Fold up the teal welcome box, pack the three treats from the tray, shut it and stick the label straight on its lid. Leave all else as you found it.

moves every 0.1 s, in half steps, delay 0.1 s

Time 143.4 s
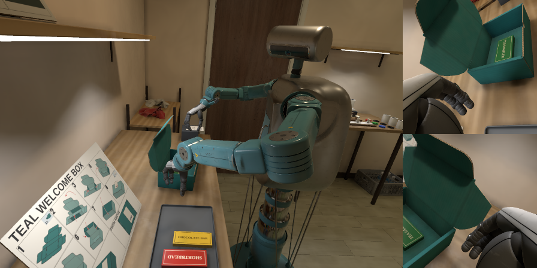C522 R500611539505594466401500484028t515525624i521569626m504569625e578572605 L488624416500600500555500417067t516494624i521413625m504412625e551552352

L529514394500540500500
L529514394500538500500
L529512394500538500500
L528512396500540500500
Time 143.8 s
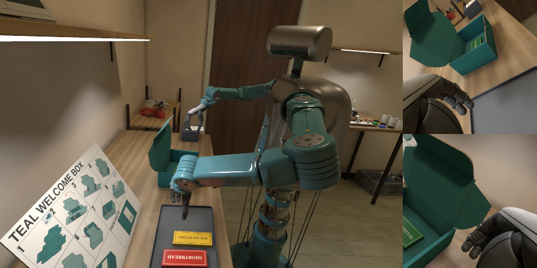C522 R500611539505594466401500484028t515525624i521569626m504569625e578572605 L494627393500600500530500405067t516494624i521413625m504412625e560551349

L529514394500540500500
L529514394498538499500
L522510418498530499500
L510506462
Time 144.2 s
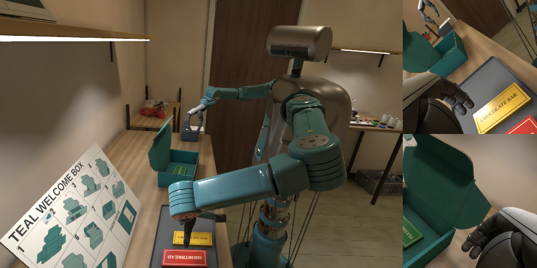C522 R500611538505594466401500484028t515525624i521569626m504569625e578572605 L500629372500600501505501400067t516494624i521413625m504412625e560552349

L502502492
hold
hold
L498532499t500497500i500502500m500501500
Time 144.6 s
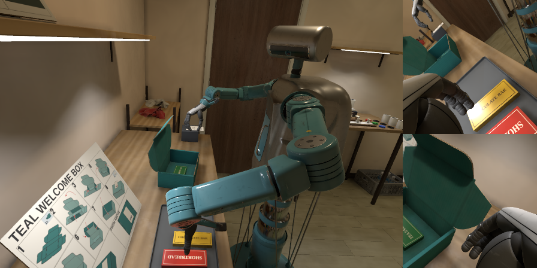C522 R500611539505594466401500484028t515525624i521569626m504569625e578572605 L500630371500600500503500400067t516494624i521413625m504412625e560552349

L498562499t500493500i500505500m500502500
L500576500t500497500i500502500m500501500
L500572500t499500500i500499500e466518515
L500554500
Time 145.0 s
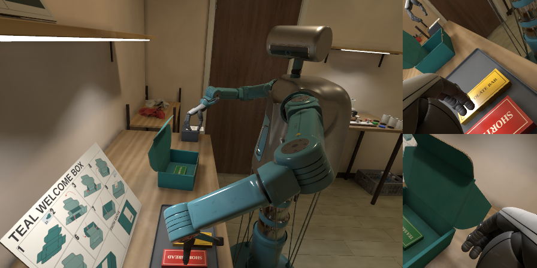C522 R500611539505594466401500484028t515525624i521569626m504569625e578572605 L500644371501600500503500400061t516490624i521415625m504414625e554556352

L500534500499502502500
L502518501t500501500
hold
L500500500
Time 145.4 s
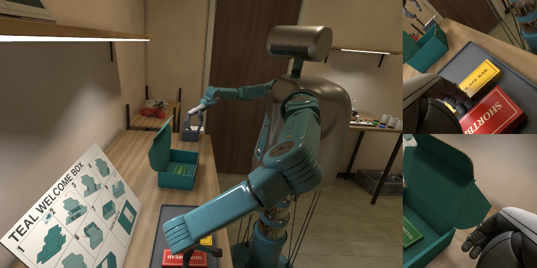C522 R500611539505594466401500484028t515525624i521569626m504569625e578572605 L500649371500600500502500400063t515492624i521414625m504414625e551557353

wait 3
Lt500495500i500505500m500505500
hold
Li500505500m500505500
Lt500496500i500505500m500505500
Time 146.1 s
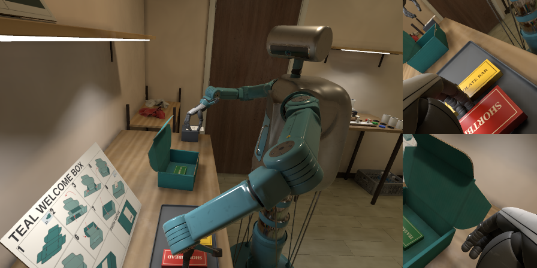C522 R500611539505594466401500484028t515525624i521569626m504569625e578572605 L500649371500600500502500400055t515488624i521418625m504418625e552557353

Lt500496500i500505500m500505500
Lt500501500i500501500m500505500
Lt500497500i500501500m499500500
Lt500492500i500503500
Lt500490499i499504499m500500499
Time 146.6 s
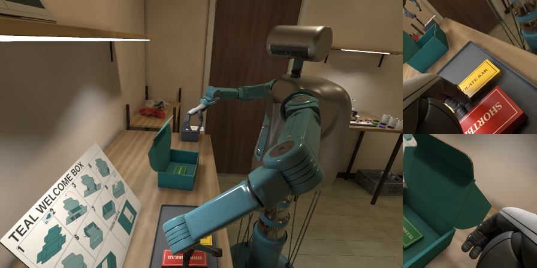C522 R500611539505594466401500484028t515525624i521569626m504569625e578572605 L500649371500600500502500400053t515488625i521420625m504421625e552557353

Li499505499m500502499
Li500506499m501504499
Li500507500
L500494500
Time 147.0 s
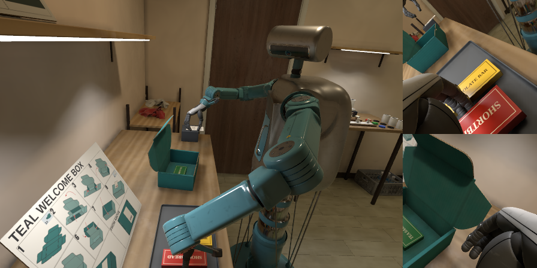C522 R500611539505594466401500484028t515525624i521569626m504569625e578572605 L500649371500600500502500400051t515486624i521421625m504420625e552557353

L500482500i500506500m500503500
L499454502500498500500
L499420506
L493410528500490500500
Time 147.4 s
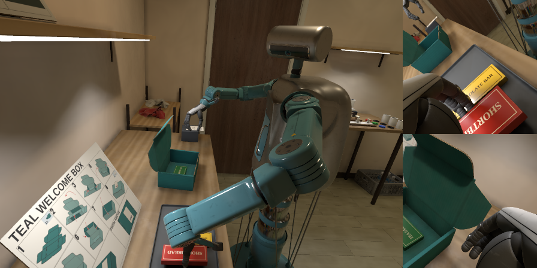C522 R500611539505594466401500484028t515525624i521569626m504569625e578572605 L500639372500600500503500400051t515487624i522421625m504421625e556554350

L485428558500476500500
L477454584501466498500
L474474593503462499500
L475484596502460501500
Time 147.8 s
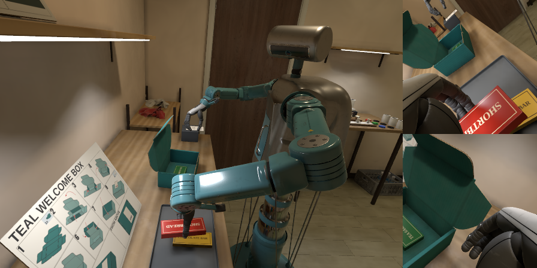C522 R500611539505594466401500484028t515525624i521569626m504569625e578572605 L495628387500600500524500403051t515487624i522421625m504421625e561551349

L475488596500460500500
L475488596500460500500
L475488596500460500500
L476488597503458499500
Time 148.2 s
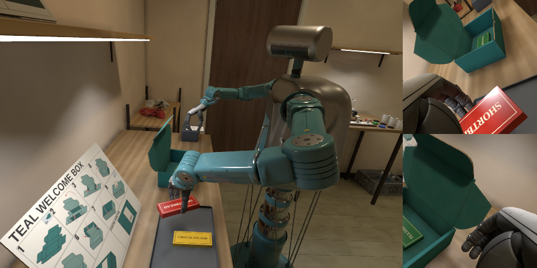C522 R500611539505594466401500484028t515525624i521569626m504569625e578572605 L490626408500600499551499414051t515487624i522421625m504421625e556552350

L476488597503458499500e448500523
L476488597502460501500
L475488599500460500500
L481490602500460500500
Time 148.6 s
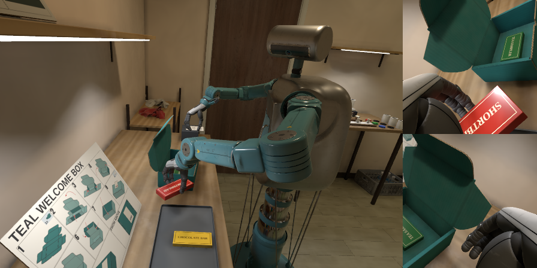C522 R500611539505594466401500484028t515525624i521569626m504569625e578572604 L486623429501600499574499432051t515487624i522421625m504421625e543553357

L485490607501460503500
L492494611501462503500e418522575
L498496612502464501500t502492499e418520587
L502498612502468501500e424522597
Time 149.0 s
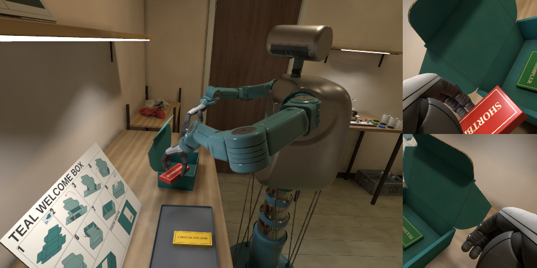C522 R500611539505594466401500484028t515525624i521569626m504569625e578572604 L484622452500600500589500455051t515487624i522421625m504421625e526557373

L503500610500468500500e431526608
L503500610500468500500e438524619
L505502611500468500500e449522625
L505518604502472501500e466528623
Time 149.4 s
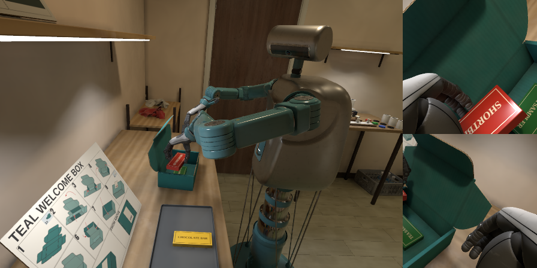C522 R500611539505594466401500484028t515525624i521569626m504569625e578572604 L485622476500600500597499477051t516487624i522421625m504421625e513562397

L504544593502476501500t500492500
L503574564500484500500
L501596531500492500500
L498590508e513544521
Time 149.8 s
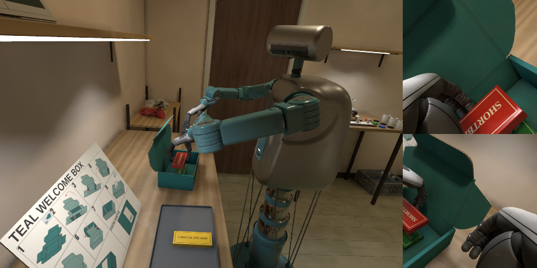C522 R500611539505594466401500484028t515525624i521569626m504569625e578572604 L485636490501600500599499490051t516487625i522421625m504421625e512572416

L500562500
L501530498
hold
hold
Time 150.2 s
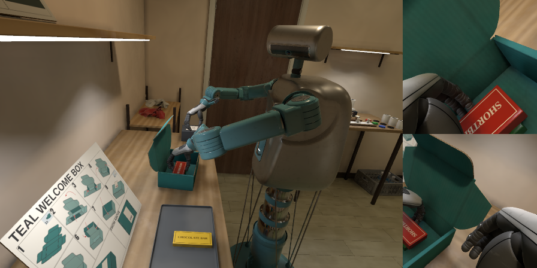C522 R500611539505594466401500484028t515525624i521569626m504569625e578572604 L485645490500600500599500490051t516487625i522421625m504421625e514576417

Lt499491499
hold
Lt500496500i500503500m500501500
Lt501500500i500501500m500501500
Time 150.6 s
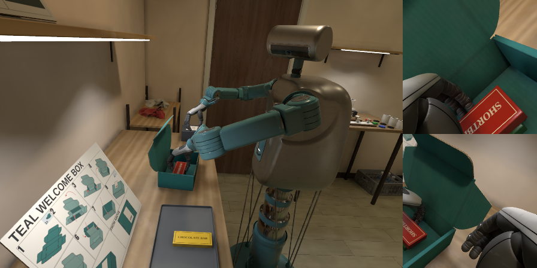C522 R500611539505594466401500484028t515525624i521569626m504569625e578572604 L485645490500600500599500490051t515487625i522421626m504421625e514576417

Lt501501500i500499500m500499500
Lt501502500i500498500m500498500
Lt500502500i500497500m500497500
Lt500503500i500497500m500497500
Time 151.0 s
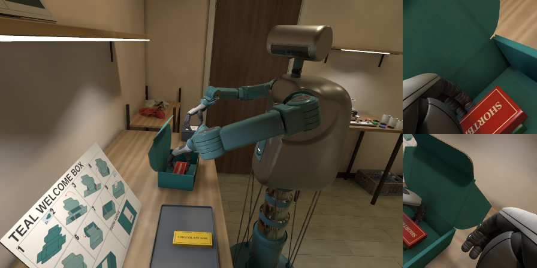C522 R500611539505594466401500484028t515525624i521569626m504569625e578572604 L485645490500600500599500490055t516489625i522419626m504419625e514576417

Lt500507500i500492500m500493500
Lt500506500
Lt500504500m500495500
hold
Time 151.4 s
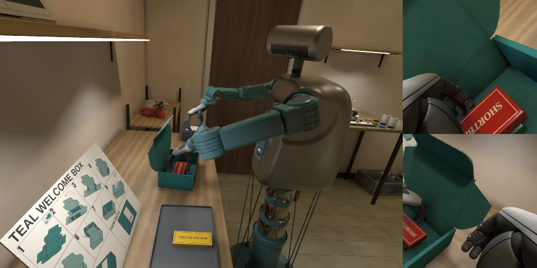C522 R500611539505594466401500484028t515525624i521569626m504569625e578572604 L485644490500600500599500490068t515495625i522411626m504412625e514576417

hold
hold
L500476500
L501434498
L500406488500504500500e484448475
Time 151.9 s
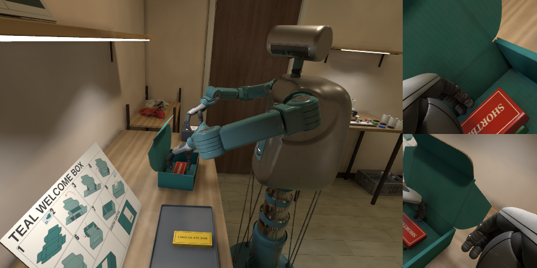C522 R500611539505594466401500484028t515525624i521569626m504569625e578572604 L485638490500600500599500490069t515495625i522411626m504412625e513573415

L500406468500510500500e487442454
L499428442500520500500e499450421
L498460416500530500500e518464393
L495484400500536500500e534468377
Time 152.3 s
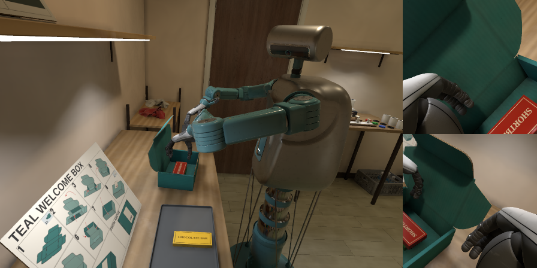C522 R500611539505594466401500484028t515525624i521569626m504569625e578572605 L485623479500600500597500476069t515495625i522411626m504412625e513563399

L495496396498538499500
L495498396498538499500
L495498396500538500500
L495498396500538500500
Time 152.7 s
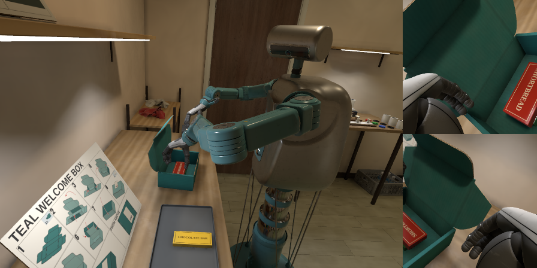C522 R500611539505594466401500484028t515525624i521569626m504569625e578572605 L484622456500600500586500450069t515495625i522411626m504412625e524558375

L499500398500538500500
L503502403500538500500
L513504409500538500500
L522508413498538499500
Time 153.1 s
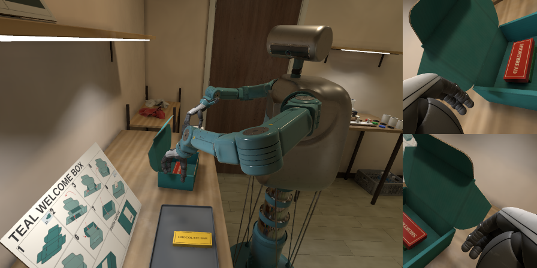C522 R500611539505594466401500484028t515525624i521569626m504569625e578572605 L485622435500600501569501428069t515495625i522411626m504412625e539553360

L531512418498538499500
L535514423498538499500
L537514424498538499500
L536514426500540500500
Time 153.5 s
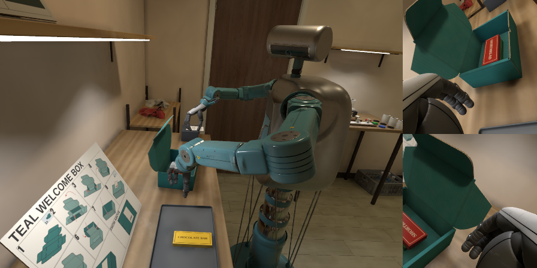C522 R500611539505594466401500484028t515525624i521569626m504569625e578572605 L492625418500600500548500412069t515495625i522411626m504412625e552552352

L536514426500540500500
L538514425501540498500
L538512425500538500500
L536512426500538500500
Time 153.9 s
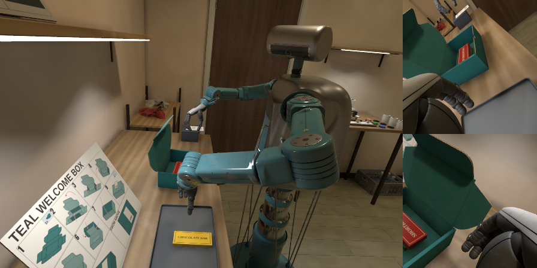C522 R500611539505594466401500484028t515525624i521569626m504569625e578572605 L499628402500600500521501402069t515495625i522411626m504412625e560551349

L536512426498540499500
L528510443500532500500
L514506471
hold
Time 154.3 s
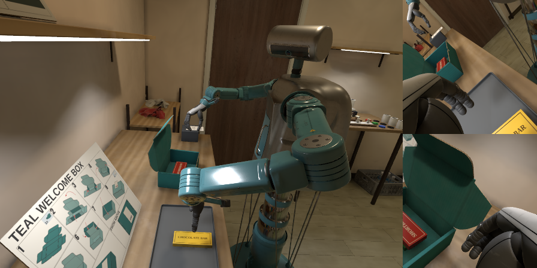C522 R500611539505594466401500484028t515525624i521569626m504569625e578572605 L505630391500600501500501400069t515495625i522411626m504412625e563551348

L499500502498500499500
hold
hold
L500532500
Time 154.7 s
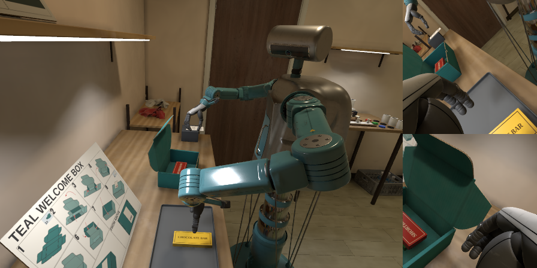C522 R500611539505594466401500484028t515525624i521569626m504569625e578572605 L505630391500600500500500400069t515495625i522411626m504412625e562551348

L500562500
L500574500
L498570499
L501554498e471510511
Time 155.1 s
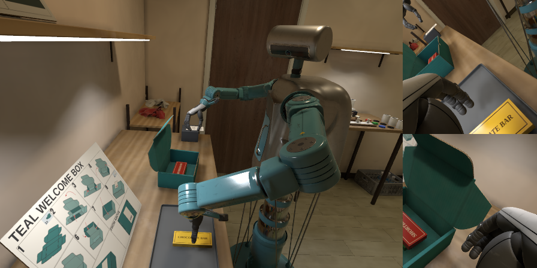C522 R500611539505594466401500484028t515525624i521569626m504569625e578572604 L505644391500600500500500400069t515495625i522411626m504412625e556555350

L500536500e479504509
L498516499e491502504
Le499504502
hold
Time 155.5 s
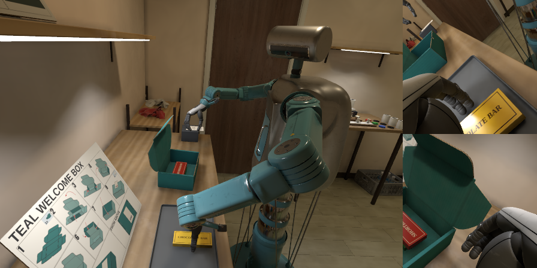C522 R500611539505594466401500484028t515525624i521569626m504569625e578572605 L505649391500600500500500400069t515495625i522411626m504412625e554555352

hold
hold
Lt500498500i499502500m500503500
Lt500496500i499504500m500505500
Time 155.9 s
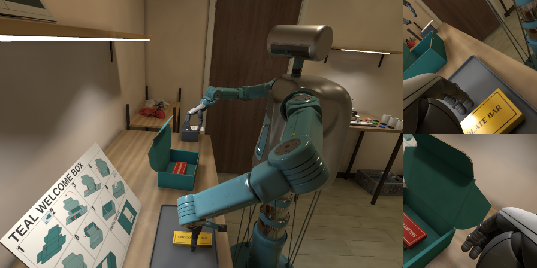C522 R500611539505594466401500484028t515525624i521569626m504569625e578572604 L505649391500600500500500400068t515495625i522411626m504412625e554556352

Lm500505500
Lt500496500i500504500m500505500
Lt499496500i500504500m500505500
Li500504500m500505500
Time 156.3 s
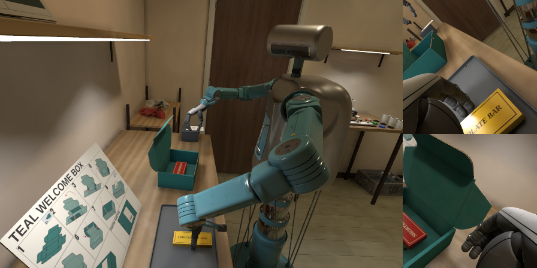C522 R500611539505594466401500484028t515525624i521569626m504569625e578572604 L505649391500600500500500400058t516491625i521416626m504418625e554555352

Lt500496500i500505500m500505500
Lt500496500i500505500m500505500
Lt500496500i500505500m500505500
Lt500501500i500505500m500501500
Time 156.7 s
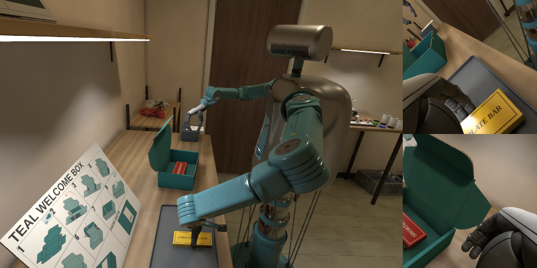C522 R500611539505594466401500484028t515525624i521569626m504569625e578572604 L505649391500600500500500400050t515487625i521422626m504423626e554555352

Li500506500
Lt500498500i500501500m500502500
Lt500492499i500502499m500503499
Lt501489499i500503499m500504499
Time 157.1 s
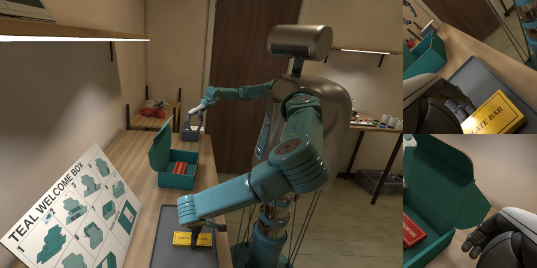C522 R500611539505594466401500484028t515525624i521569626m504569625e578572604 L505649390500600500500500400049t515488625i521424626m504424626e554555352

Lm500503499
Li500505499m500504499
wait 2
L500498500
L500488500
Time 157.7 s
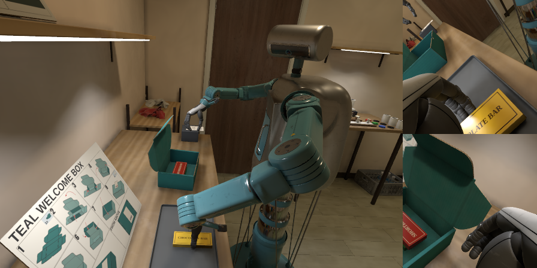C522 R500611539505594466401500484028t515525624i521569626m504569625e578572604 L505649390500600500500500400048t515487624i521424625m504424625e554555352

L499472502
L498438503500498500500
L494412510500494500500
L485418530500482500500
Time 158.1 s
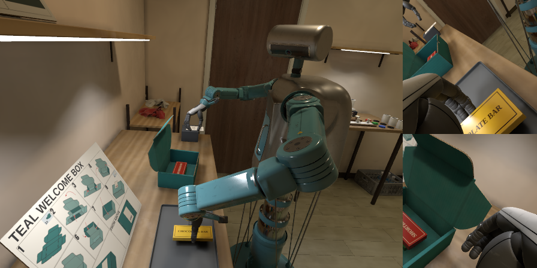C522 R500611539505594466401500484028t515525624i521569626m504569625e578572604 L504637391500600500502500400048t516487624i521424625m504424625e559552349

L476440551500470500500
L469464563500464500500
L469480565500462500500
L469486565501462498500
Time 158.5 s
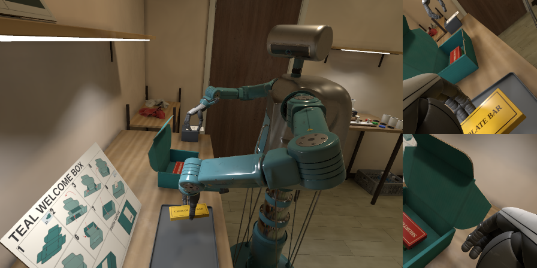C522 R500611539505594466401500484028t515525624i521569626m504569625e578572604 L499628404500600499526499403048t516487624i521424625m504424625e559551349

L469486565501460498500
L469488565500460500500
L469488565502462501500
L469488565502462501500
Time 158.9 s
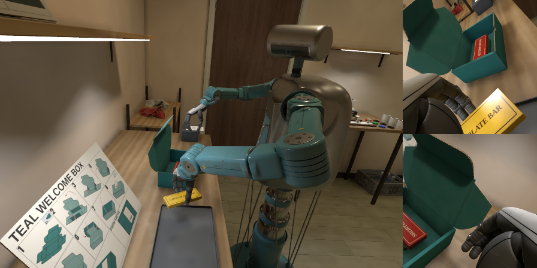C522 R500611539505594466401500484028t515525624i521569626m504569625e578572604 L492625417500600500552499415048t516487624i521424625m504424625e553552352

L469490565500460500500e453498521
L471490566500460500500e447498527
L472488569500460500500e443504534
L476490581502460501500t499491499i500505500e435510545
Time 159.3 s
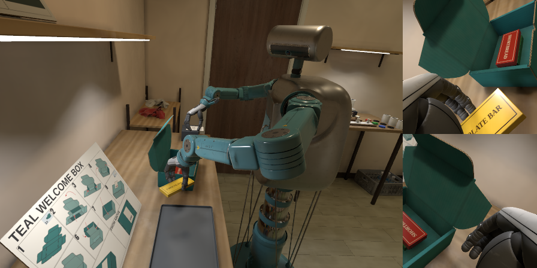C522 R500611539505594466401500484028t515525624i521569626m504569625e578572604 L486623432501600499574499433048t516487624i521424625m504424625e542552358

L481492589502462501500
L489494600502464501500
L497496605500464500500
L503498608500466500500
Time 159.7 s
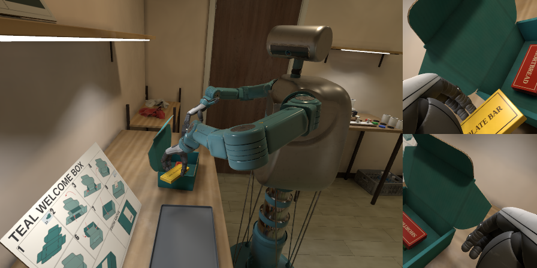C522 R500611539505594466401500484028t515525624i521569626m504569625e578572605 L484622453501600500589499455048t515487624i521424626m504424625e526556373

L504500609500468500500e431520608
L504500609500470500500e439518617
L504502609500470500500e451520622
L505516604502470501500e464526622
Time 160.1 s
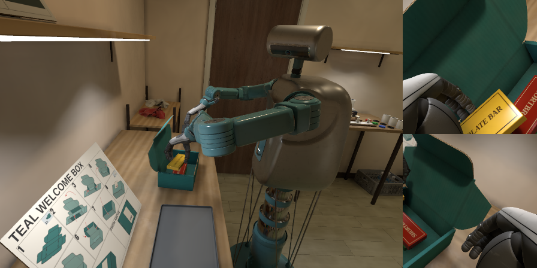C522 R500611539505594466401500484028t515525624i521569626m504569625e578572604 L485622476501600500597499476048t515487624i521424626m504424625e513561397

L503532594501474503500
L503564564499484502500
L500584532500492500500
L499572509
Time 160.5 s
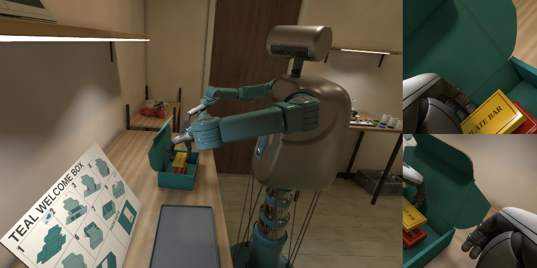C522 R500611539505594466401500484028t515525624i521569626m504569625e578572605 L485634490500600500600500490048t515487624i521424626m504424625e511570416

L500542500e506518506
L501518498e502502501
hold
Lt501491499
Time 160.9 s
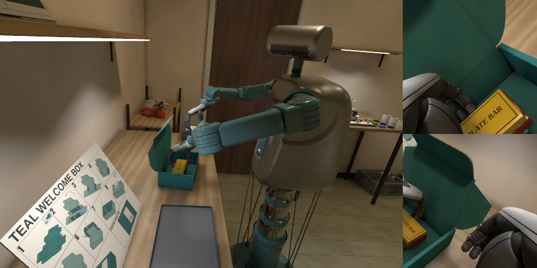C522 R500611539505594466401500484028t515525624i521569626m504569625e578572604 L485640490500600500599500490048t515487624i521424626m504424625e512572417

hold
Lt501494500i500504500
Lt500498500i500501500m500501500
Lt499500500i500499500m500499500
Lt499501500i500498500m500498500
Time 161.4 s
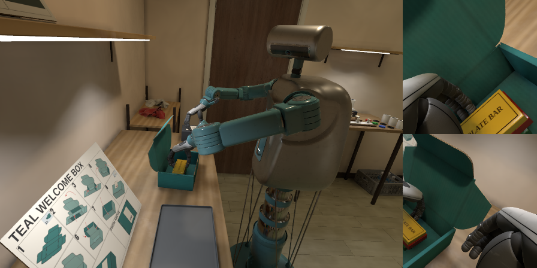C522 R500611539505594466401500484028t515525624i521569626m504569625e578572604 L485640490500600500599500490049t515488624i521424626m504424626e512572416

Lt500502500i500498500m500498500
Lt500503500i500498500m500497500
Lt500505500i500493500m500493500
Lt500502500m500494500
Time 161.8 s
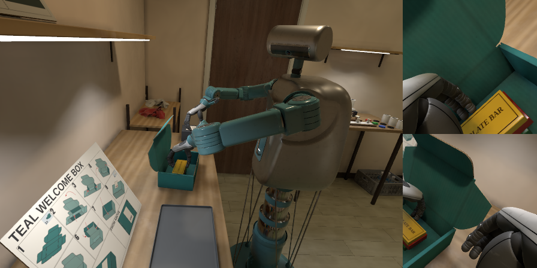C522 R500611539505594466401500484028t515525624i521569626m504569625e578572604 L485640490500600500599500490056t515491624i521420626m504420626e512572416

hold
Lt501499500
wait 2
L500494500
L501464498
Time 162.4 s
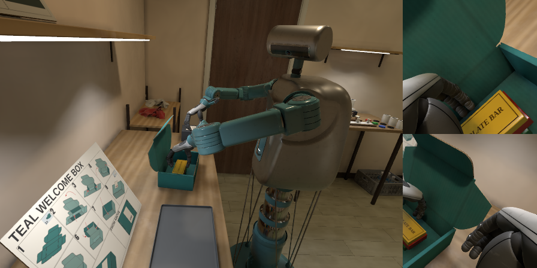C522 R500611539505594466401500484028t515525624i521569626m504569625e578572604 L485639490500600500599500490060t515491624i521416626m504416625e512572416

L500430496
L501416482504500500500
L504422465510500499500e497458441
L504440440517500498500e510466411
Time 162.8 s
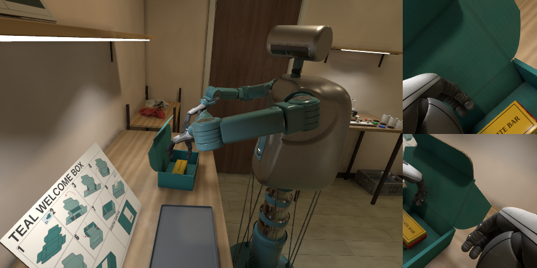C522 R500611539505594466401500484028t515525624i521569626m504569625e578572604 L486624486500600504599500490060t515491624i521416626m504416625e511565409

L504458429523500497500
L503478451515500497500
L501492482
hold
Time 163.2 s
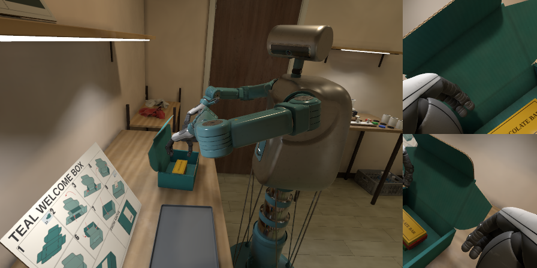C522 R500611538505594466401500484028t515525624i521569626m504569625e578572604 L486618477501599514599500490060t515491624i521416626m504416625e514562394

hold
hold
hold
L500502500
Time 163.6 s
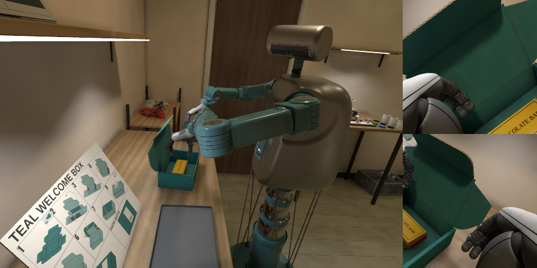C522 R500611538505594466401500484028t515525624i521569626m504569625e578572604 L486618477501599514599500490060t515491624i521416626m504416625e514562394

hold
hold
hold
R478500506487506499500 L494492455515500497500t500494500i500505500m500506500
R456500512470512499500 L487484410532500497500t500489500i500510500m500511500
